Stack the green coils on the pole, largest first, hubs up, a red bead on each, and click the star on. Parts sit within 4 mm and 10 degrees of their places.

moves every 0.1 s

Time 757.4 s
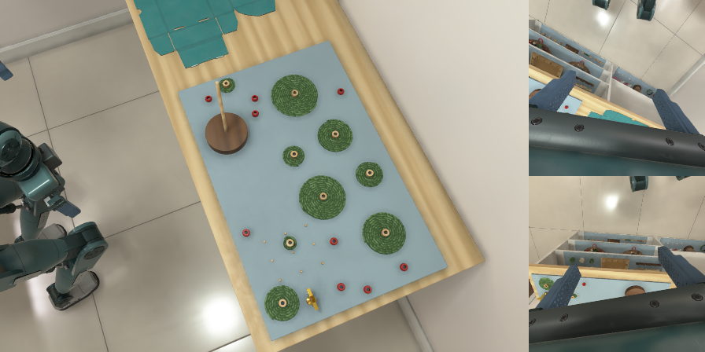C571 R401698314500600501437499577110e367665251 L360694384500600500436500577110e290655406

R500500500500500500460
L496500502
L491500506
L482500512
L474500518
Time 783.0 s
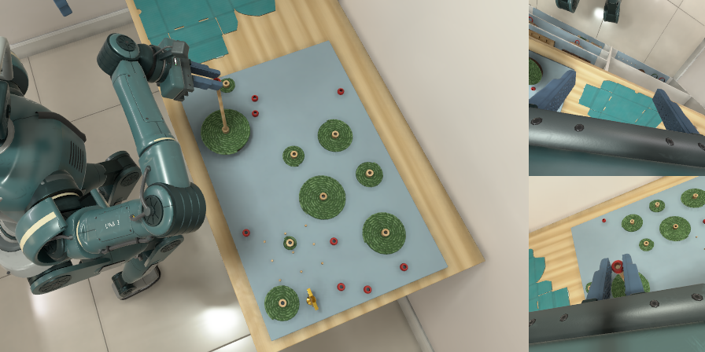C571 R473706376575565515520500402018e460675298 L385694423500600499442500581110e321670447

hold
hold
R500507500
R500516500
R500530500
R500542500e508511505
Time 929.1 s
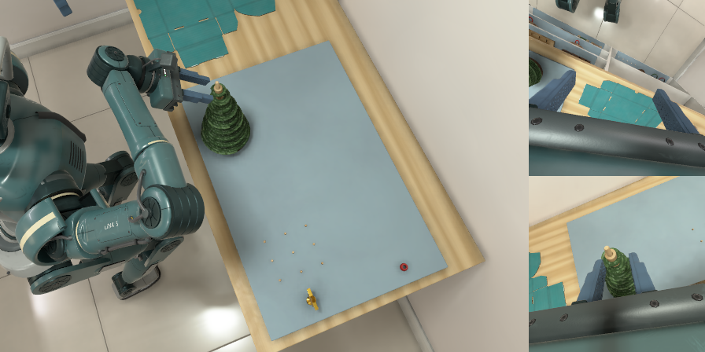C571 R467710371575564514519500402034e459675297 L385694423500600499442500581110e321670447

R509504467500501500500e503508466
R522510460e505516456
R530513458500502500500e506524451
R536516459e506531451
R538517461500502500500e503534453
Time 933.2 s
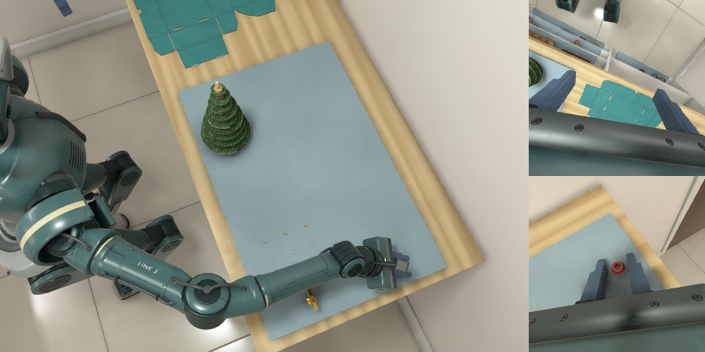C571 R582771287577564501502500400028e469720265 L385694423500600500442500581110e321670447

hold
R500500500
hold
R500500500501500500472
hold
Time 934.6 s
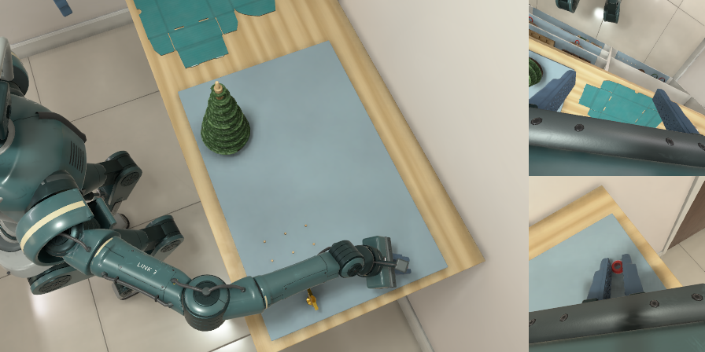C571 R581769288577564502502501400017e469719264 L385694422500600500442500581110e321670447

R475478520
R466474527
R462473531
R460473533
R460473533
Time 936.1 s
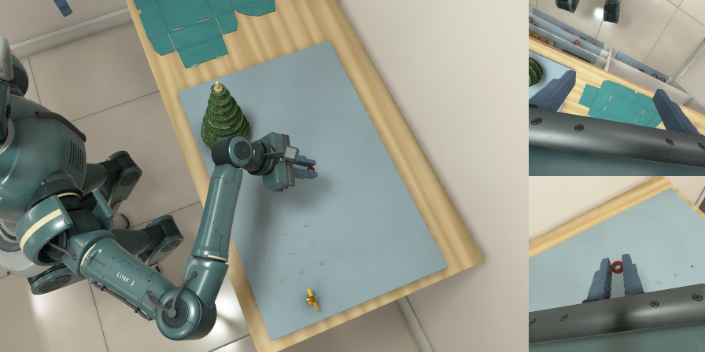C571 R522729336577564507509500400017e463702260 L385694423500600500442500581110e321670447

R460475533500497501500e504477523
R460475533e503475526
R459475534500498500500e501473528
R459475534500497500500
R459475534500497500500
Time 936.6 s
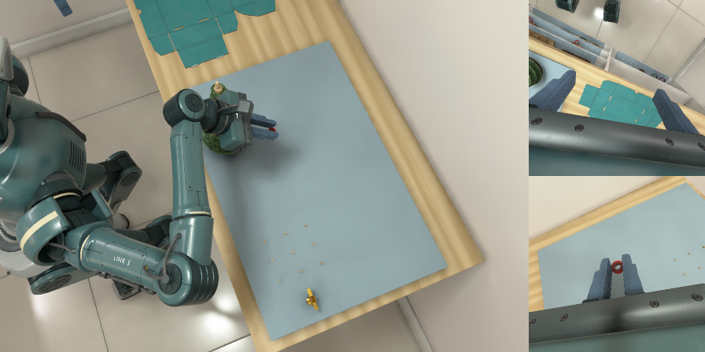C571 R500716354576564511514500401017e464689274 L385694423500600500442500581110e321670447

R460476533500498500500
R460476534500498500500e492472536
R460477533500498500500e489473536
R462480531500498500500e488477534
R468484527500498500500e489482529
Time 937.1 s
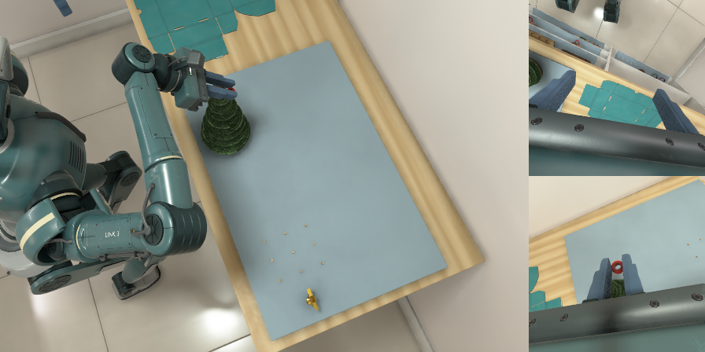C571 R479704371576564513517500402017e460675292 L385694423500600500442500581110e321670447

R479493518
R490502509500499501500
R497508503
R500509500
R500508500
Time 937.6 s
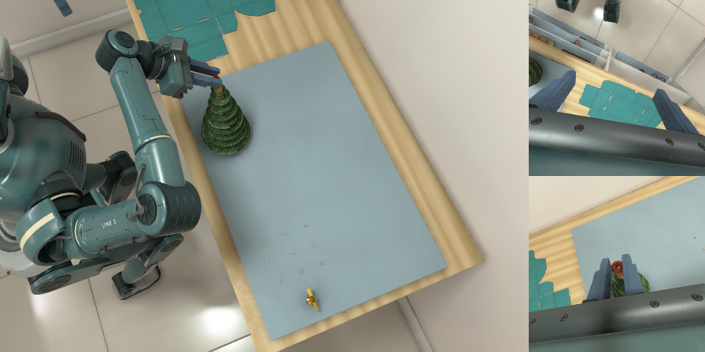C571 R473704376575565514519500402017e458673298 L385694423500600500442500581110e321670447

R500507500
hold
hold
hold
R500504500
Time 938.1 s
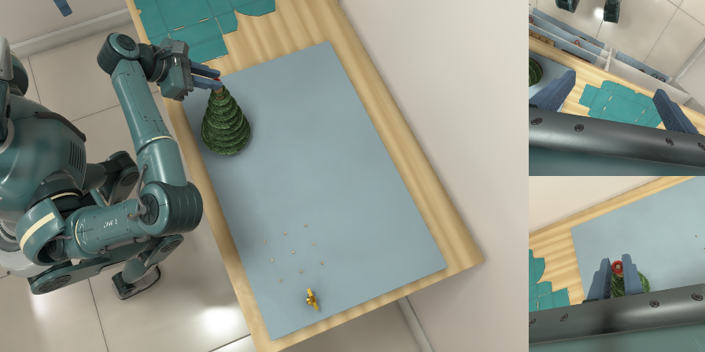C571 R473706376575565515519500402017e459674298 L385694423500600500442500581110e321670447

R501507500
R501509499
R500507499
R500506500
R500504501500500500517
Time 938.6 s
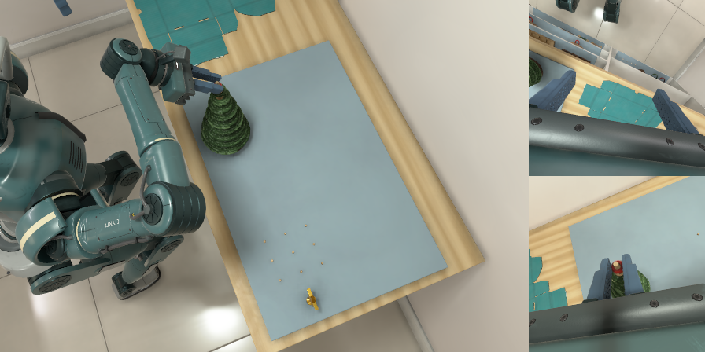C571 R473710376575565514519500402017e460675298 L385694423500600499442500581110e321670447

hold
hold
hold
hold
hold
R494497498
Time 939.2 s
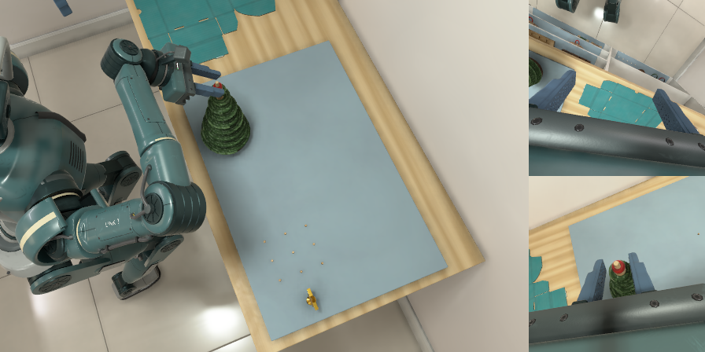C571 R473710376575565514519500402034e460675299 L385694423500600500442500581110e321670447

R487495496
R485494491500501499500
R487496484500503500500e493492492
R494499472500506500500e490490480
R502504462500509500500e491494472
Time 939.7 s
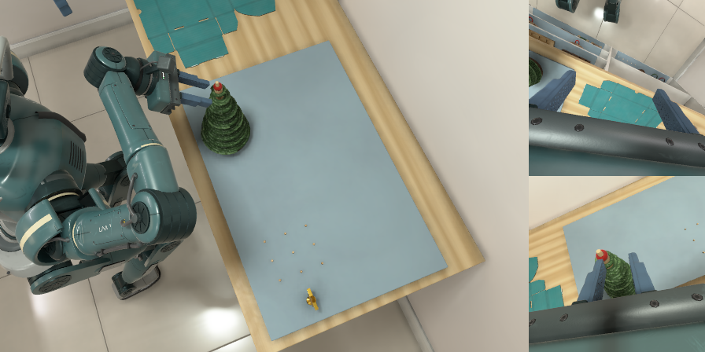C571 R468708367576564510513500401034e457672295 L385694423500600499442500581110e321670447

R512510455500512500500e498503467
R520513452500513500500e499507464
R525515451500514501500e498508463
R526516452500515501500e500513466
R527518453499515500500e503519469
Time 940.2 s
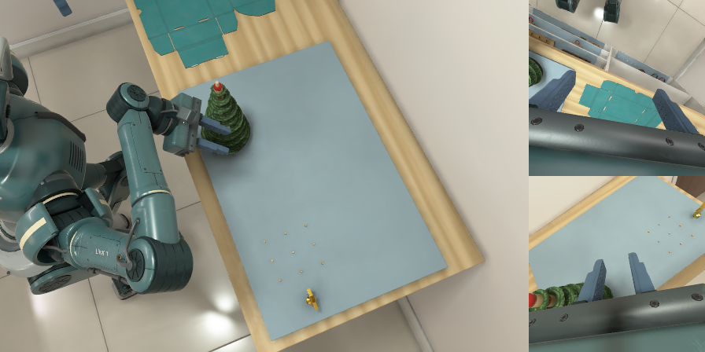C571 R479716342576565492489501401034e456675276 L385694422500600499442500581110e321670447

R528519454499515500500e504523471
R528518455500516500500e504524473
R527519456500517500500e503524475
R527520456499517499500e502524477
R527521456499517499500
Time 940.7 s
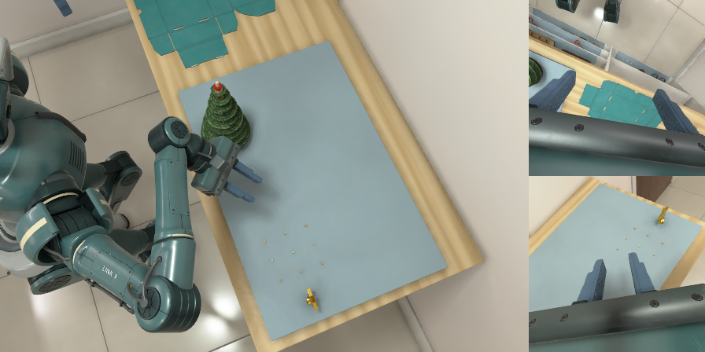C571 R493726319570564470460500408034e457688262 L385694423500600499442500581110e321670447

R526521456500517500500
R526522456500518500500
R526522456500518500500
R526523457500518500500
R526523457500518500500
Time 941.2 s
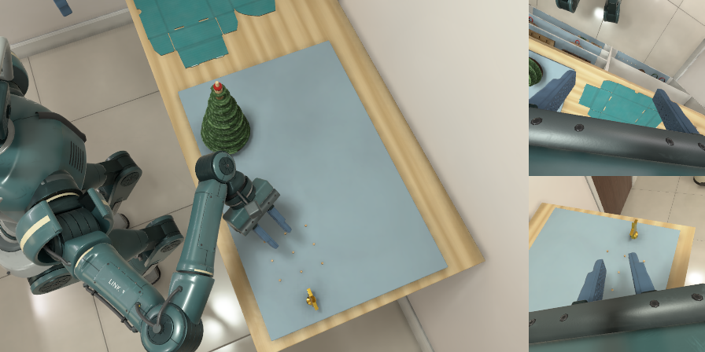C571 R507738296557565449433500426034e457702252 L385694423500600499442500581110e321670447

R526522458500518499500
R526522458500518499500
R525522458500518500500e501517496
R524522460499518500500e503514499
R522520463500516500500e504511502
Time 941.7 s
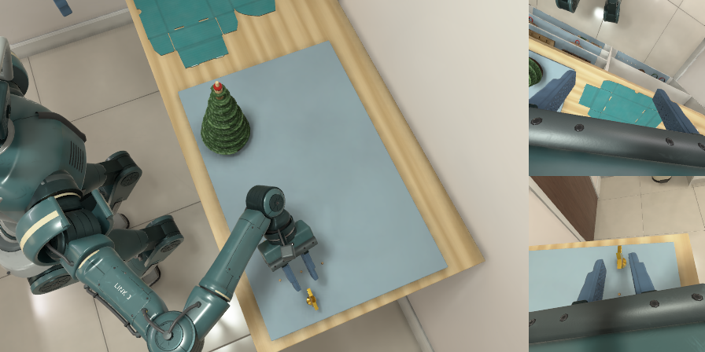C571 R520750274537565433413500451034e457711249 L385694422500600500442500581110e321670447

R517515473500512499500e503506502
R511509483500507499500e502506501
R506504492500503500500e502502502
R502501498500501500500
hold
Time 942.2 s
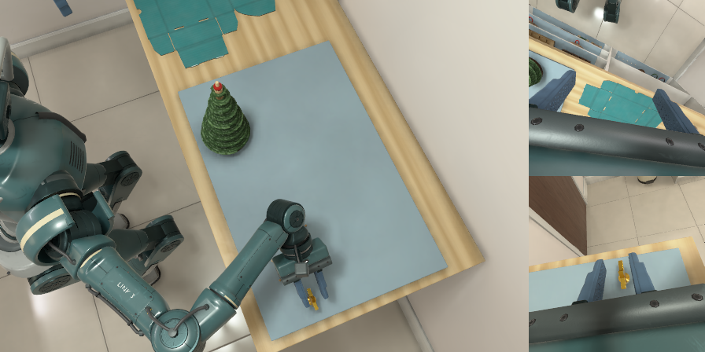C571 R524754267530565430408500460034e458713249 L385694423500600499442500581110e321670447

R500499501
R500501500500500500488
R500507500500503500500
R500514501500505500500
R500523501500505500500
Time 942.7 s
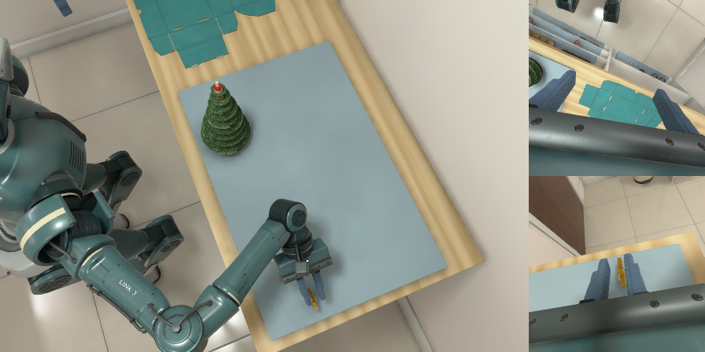C571 R524757267527564429407500464022e459713251 L385694423500600500442500581110e321670447

R499528500500503500500
R500524500500502500500
R500516500
R500509501
R500505500
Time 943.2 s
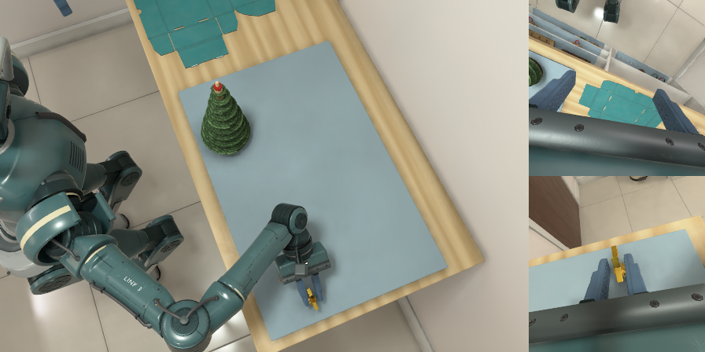C571 R524766268526564428406500467022e461714253 L385694423500600500442500581110e321670447

R500502500e500504499
hold
hold
R500500500500500500478
hold
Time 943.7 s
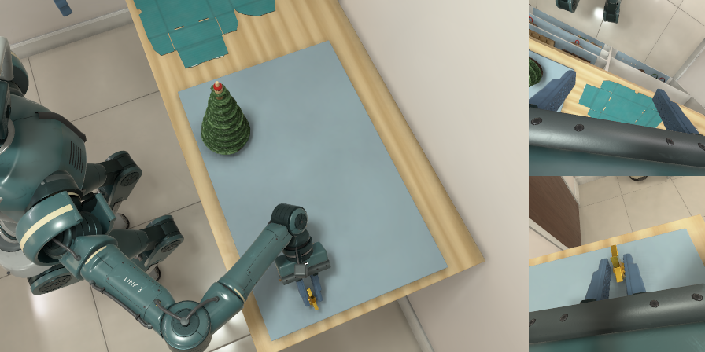C571 R524767267525564428406500467016e461716253 L385694423500600500442500581110e321670447

hold
hold
hold
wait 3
R500493500
R499486502500499500500
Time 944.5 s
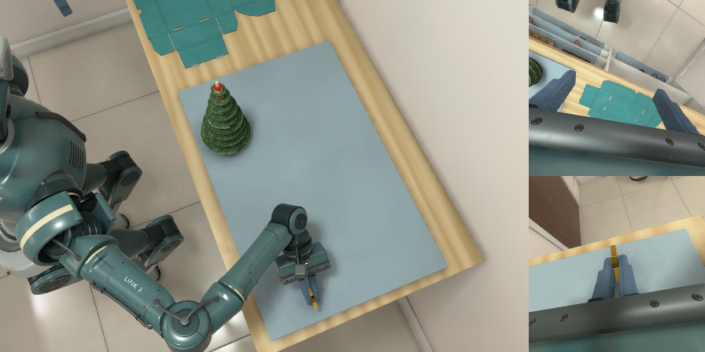C571 R524766267525564428406500467008e461715253 L385694423500600499442500581110e321670447

R496480510501496500500
R491477520500492500500
R487472531500487500500
R484468538500484500500
R482466541500483500500
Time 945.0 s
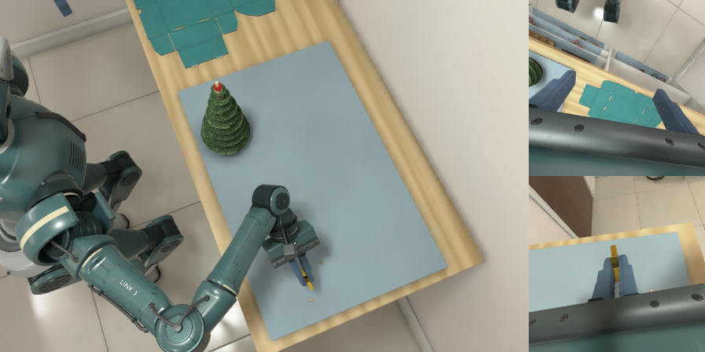C571 R519753279538565434413501451008e460713251 L385694423500600500442500581110e321670447

R481467542500483500500
R481467542500483500500e503480511
R482467542500483500500e502475512
R482466542499482500500e502474514
R481466542500482501500e502476515
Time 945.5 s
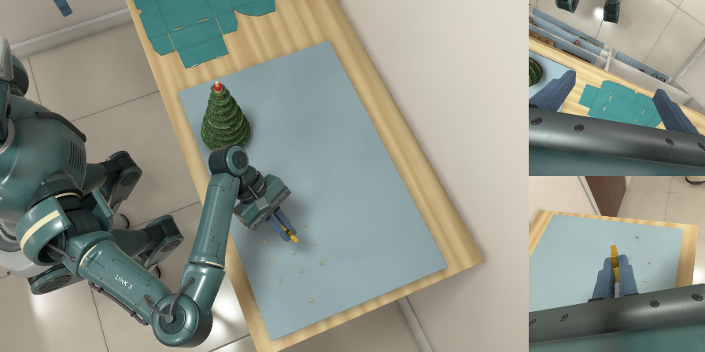C571 R509735301557564449433500426008e461703257 L385694423500600500442500581110e321670447

R481466542500483501500e501475517
R481467543500483500500e498470519
R480470545500483500500e494464521
R479472546500483500500e492463522
R478474546500483500500e494470523
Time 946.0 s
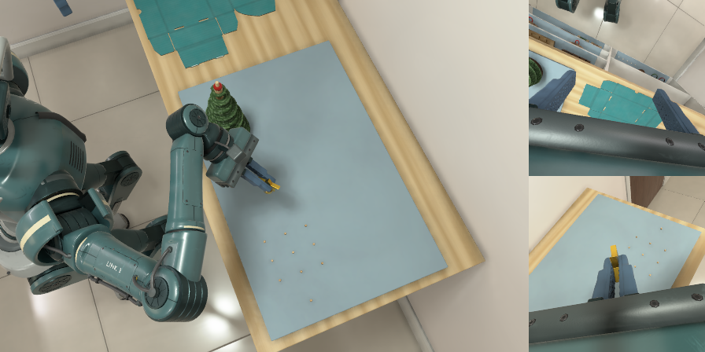C571 R499718324570564468459500409008e459686267 L385694423500600500442500581110e321670447

R477475547501483500500e495476524
R477476548501483501500
R476477549500483500500
R476479550500483500500
R476480549500484500500
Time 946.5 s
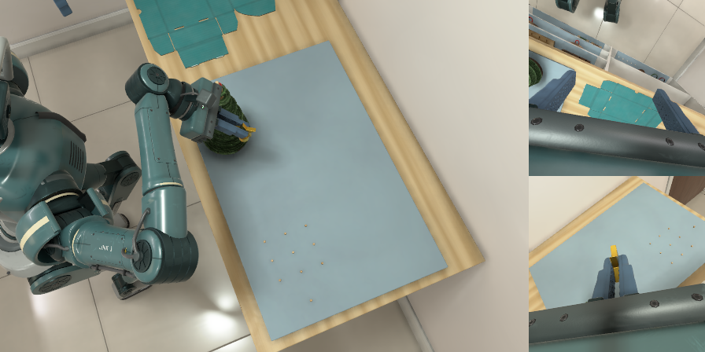C571 R486706350576564491488500401008e457675281 L385694423500600500442500581110e321670447

R476480549500483500500e492483528
R476481549500483500500e491485527
R478483544501485500500e493489525
R482489537501488500500e495493521
R489497523501492500500
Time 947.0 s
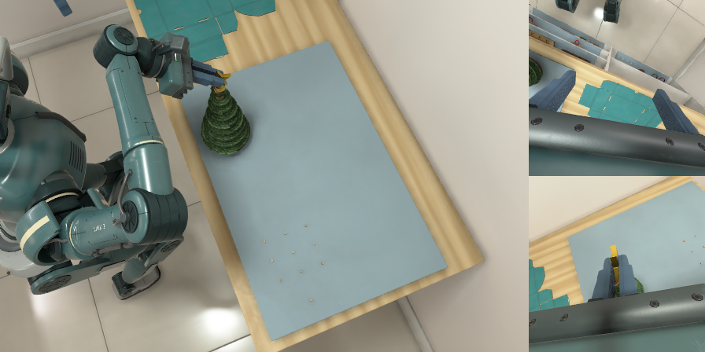C571 R474697373576564512515500401008e453669295 L385694423500600500442500581110e321670447

R495504511500496500500
R499508503
R500509501
R500508500
R500506500
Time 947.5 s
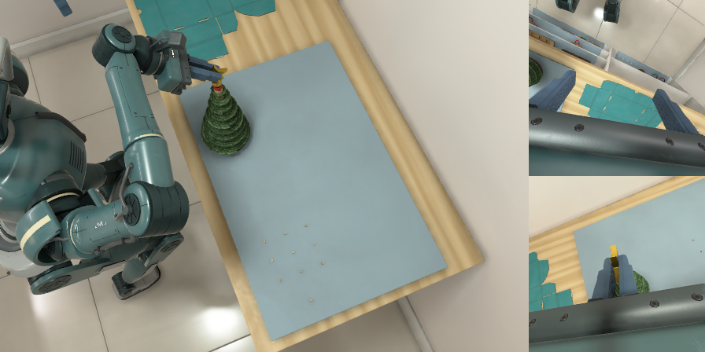C571 R473700376575564515519500402008e454669297 L385694423500600500442500581110e321670447

R500504500
hold
hold
hold
R500503499
R500506499500500501500
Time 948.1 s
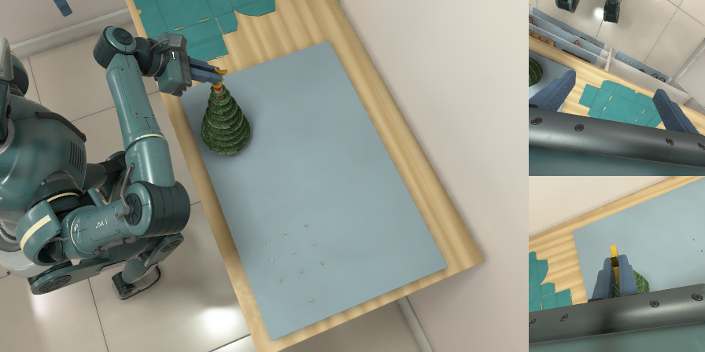C571 R473702376575564514519500402008e454670297 L385694423500600500442500581110e321670447

R500509500499499502500
R500511500498499503500
R500514500
R500517500497500505500
R501518500
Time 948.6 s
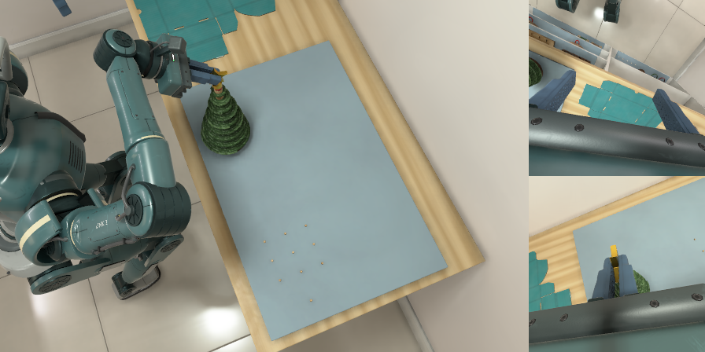C571 R473702376576564515519500402008e455670297 L385694422500600500442500581110e321670447

R501517500
R501512500498500503500
R501507500499500502500
R501502500500500501500
R500498500500500499500
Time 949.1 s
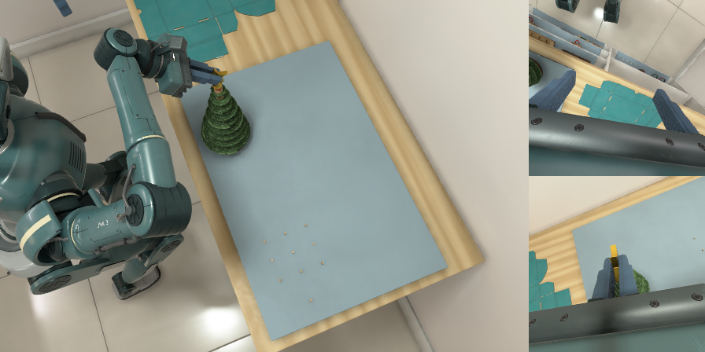C571 R473702376575564515519500402008e455670297 L385695423500600499442500581110e321670447

R500497500
hold
hold
hold
hold
R499499500
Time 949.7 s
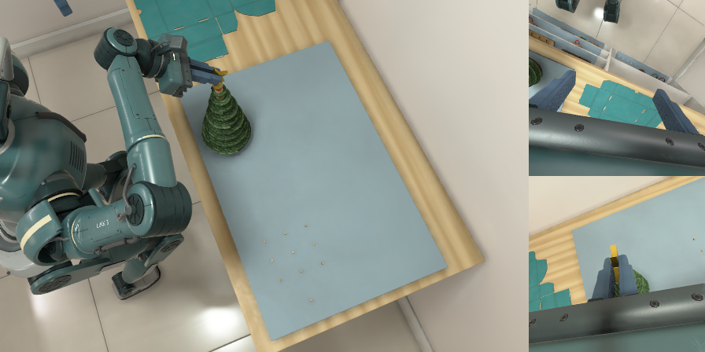C571 R473702376575564514519500402008e455670297 L385694423500600500442500581110e321670447

R499500500500500500532
R500501500
hold
hold
R500501500
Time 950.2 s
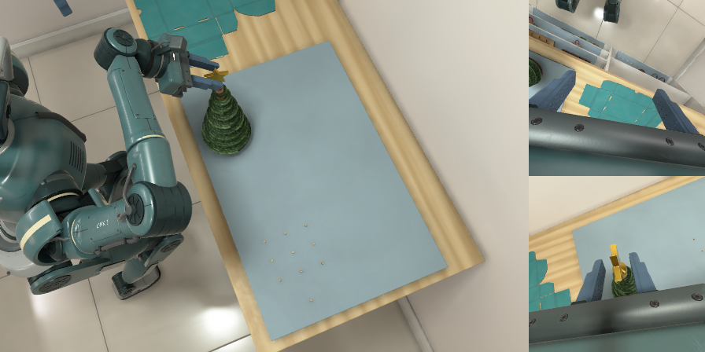C571 R473702376575564514519500402040e455670297 L385694423500600500442500581110e321670447

hold
R498500500
R493496499
R484491497
R471484494
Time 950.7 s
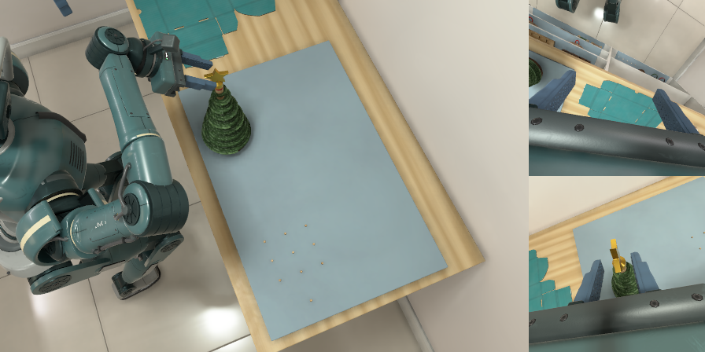C571 R469700375575564514519500402040e454669297 L385694423500600499442500581110e321670447

R459478492e481482499
R454474491e476479500
R455474491
R465481493
R477488495
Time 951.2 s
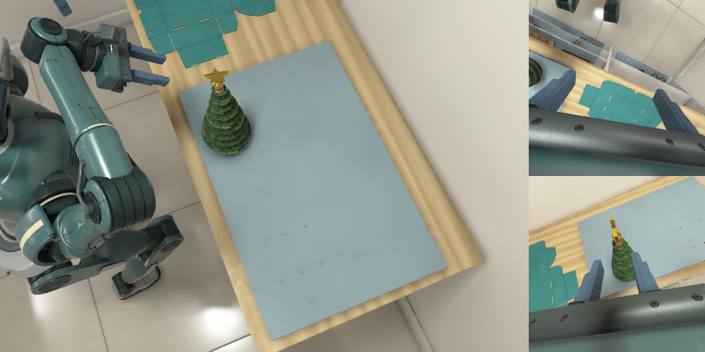C571 R447688371575564515519500402040e443660298 L385694423500600500442500581110e321670447

R489494498
hold
hold
hold
hold
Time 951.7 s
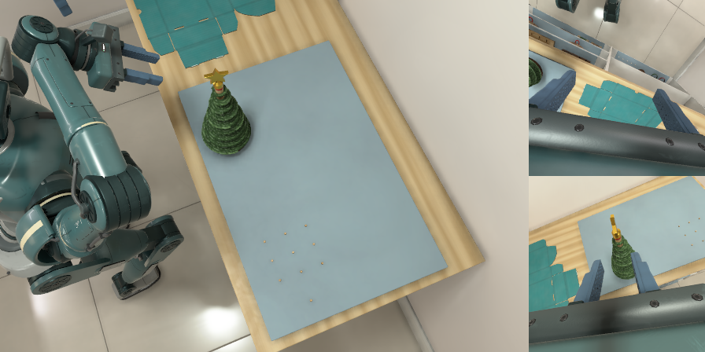C571 R446687371575564515519500402040e442659298 L385694423500600500442500581110e321670447

hold
hold
hold
hold
hold
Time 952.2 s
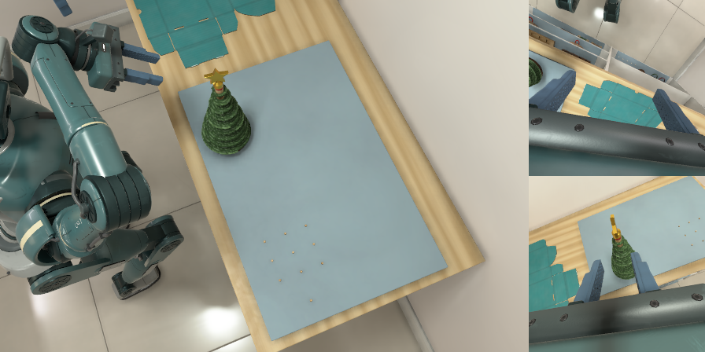C571 R446687371575564515519500402040e442659298 L385694423500600500442500581110e321670447

done
